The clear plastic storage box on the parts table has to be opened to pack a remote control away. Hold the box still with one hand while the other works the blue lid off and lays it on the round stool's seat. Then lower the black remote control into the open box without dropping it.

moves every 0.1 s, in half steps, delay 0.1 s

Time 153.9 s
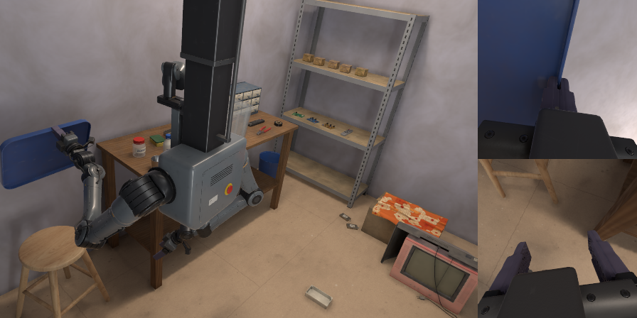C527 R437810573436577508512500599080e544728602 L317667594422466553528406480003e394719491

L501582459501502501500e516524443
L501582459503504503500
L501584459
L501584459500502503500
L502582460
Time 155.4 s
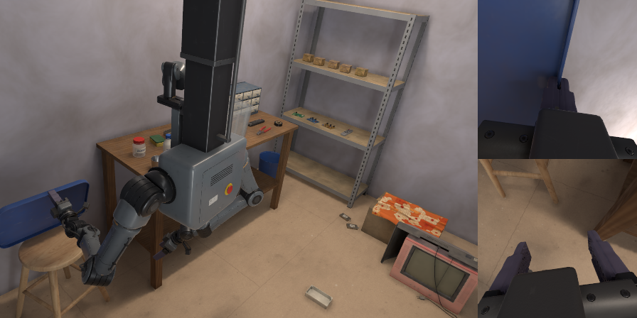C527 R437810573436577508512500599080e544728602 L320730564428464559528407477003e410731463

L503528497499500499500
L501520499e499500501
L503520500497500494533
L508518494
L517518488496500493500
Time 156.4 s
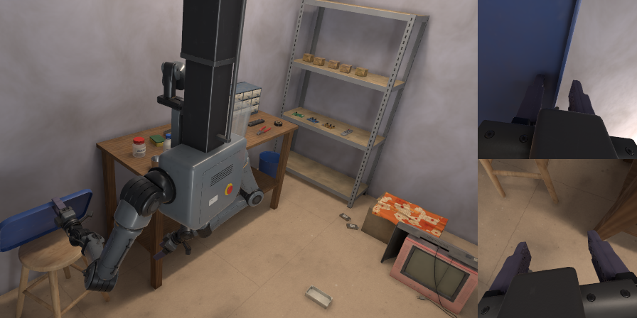C527 R437810573436577508512500599080e545728602 L325738560426468560524405480036e414732458

L515504487497500497500
L514506488
L513512490499500499500
L518522484497500497500
L527532478497500494500
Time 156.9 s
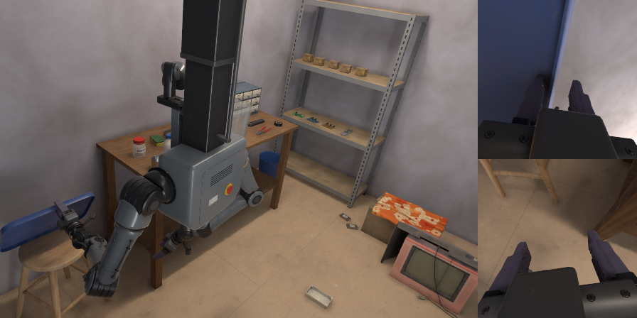C527 R437810573436577508512500599080e544728602 L329740556426471561522404482036e417732453

L534542471497500494500e518500473
L539548468496500496500
L536552468496500496500
L534554471496500496500
L531556474496500496500
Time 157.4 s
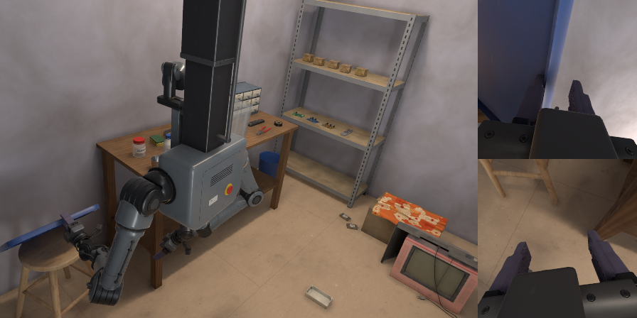C527 R437810573436577508512500599080e545728602 L339752549425477562517403486036e423733446

L531558477497500497500
L527562478499500496500
L524562481499500496500
L521564481496500496500
L518564484496500496500e512506517
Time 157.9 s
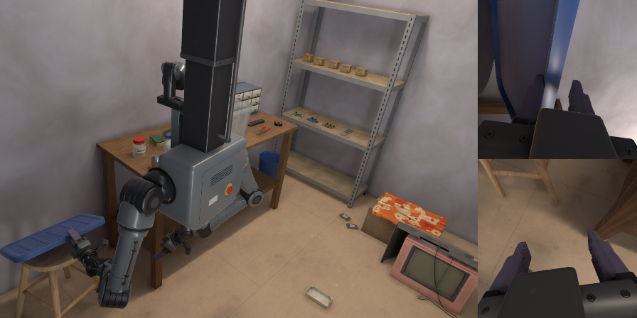C527 R437810573436577508512500599080e545728602 L347768542424482562514402488036e430734446

L514562488
L511556491497500497500
L508550494
L504548496499500499500
L503546497499500499500
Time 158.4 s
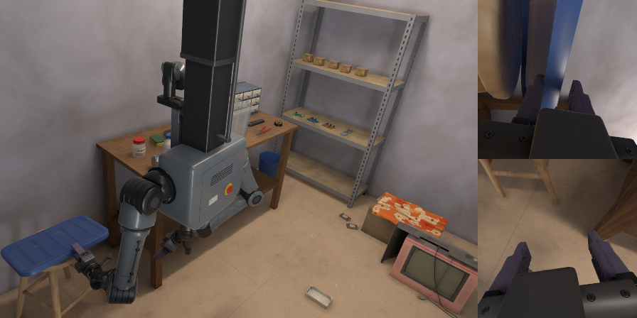C527 R437810573436577508512500599080e544728602 L351785539424486563511401491036e433737452

L501544499499500496500
L500544500
L501544499499500499500
L503540500499500499500
L501532499499500499500
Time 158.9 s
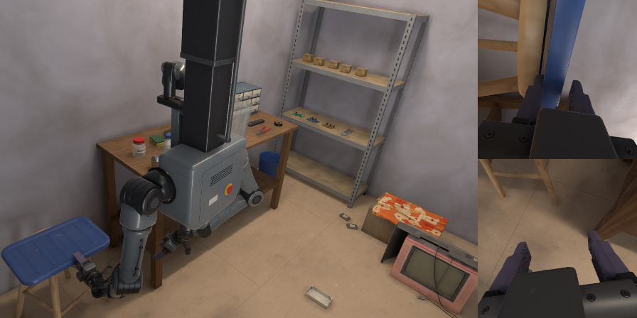C527 R437810573436577508512500599080e544728602 L351797538423488563509401492036e434738464

L501524499
L501514499499500499500
hold
hold
L500502500
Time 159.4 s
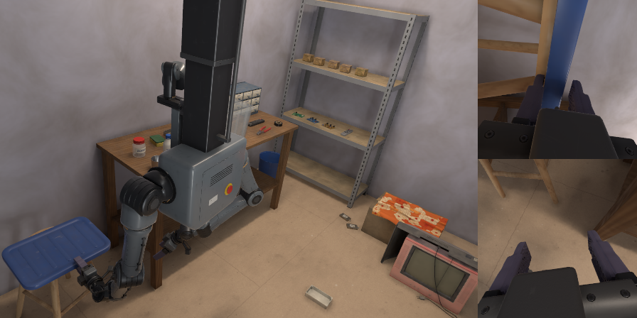C527 R437810573436577508512500599080e544728602 L352803538423489563508401493036e434739470

hold
hold
L500500500500500500512
hold
hold
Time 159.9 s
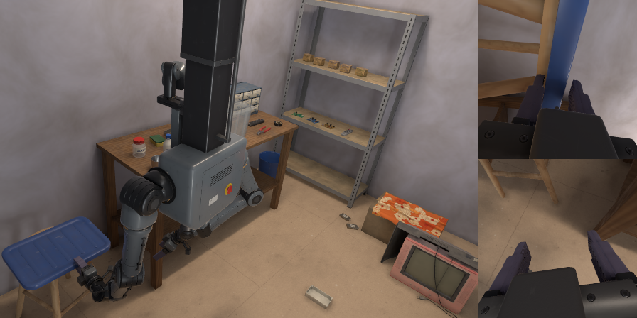C527 R437810573436577508512500599080e544728602 L352803538423489563508401493036e434739471

hold
hold
hold
L501500499
L506500494
L514500488500500500532
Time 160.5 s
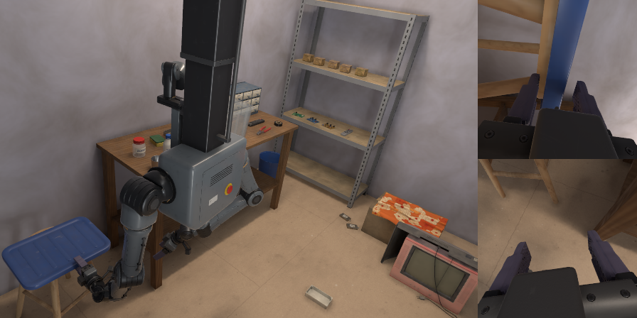C527 R437810573436577508512500599080e544728602 L352803538423489563508401493048e434739470

L528500477
L541502467499500499500
L553510460496500496500e527498446
L562518459491502492500e527494440
L566530464486504486500e526490430
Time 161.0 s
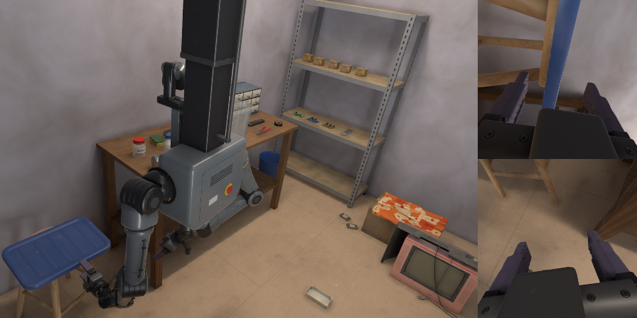C527 R437810573436577508512500599080e544728602 L363805530423493564505400496080e439739461

L570540468483506480500e522486429
L573548471478508476500e516482432
L572552472476508473500e510480438
L572554472476508473500
L573552473476508473500
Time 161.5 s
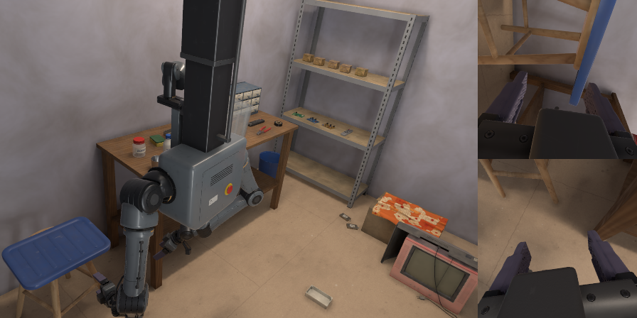C527 R437810573436577508512500599080e544728602 L382817521429522567484402516080e445734442

L568546476478508476500
L558540478480506480500
L539528485486504486500
L524516493491502492500
L510508496
